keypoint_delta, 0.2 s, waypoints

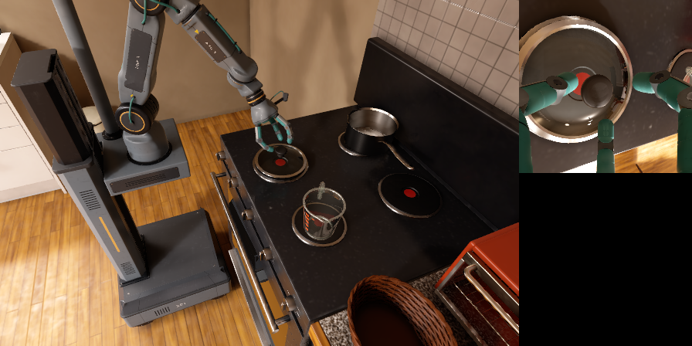R 70 656 833, 48 83 -29, -8 -28 -96, 60, tips 0 -38 146, 32 19 147, -32 19 147. Camera 1656, 0 69 72, 100 0 0

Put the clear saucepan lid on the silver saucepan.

R512521490501500505500498496t500500500i500500500m500500500
